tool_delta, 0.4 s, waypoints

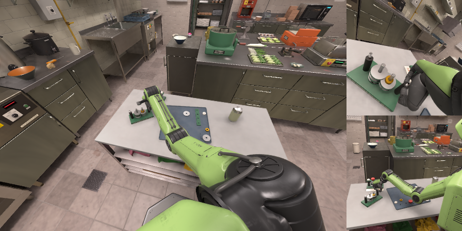R -173 571 576, 2 100 2, -49 -1 87, 5, tips 18 32 106, 18 60 108, 6 45 63, -10 43 56. Head -28 49. Camera 633, 0 75 66, 100 0 0

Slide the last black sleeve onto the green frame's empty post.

R500500509500500500502t500498500i500501500m500500500r500500500
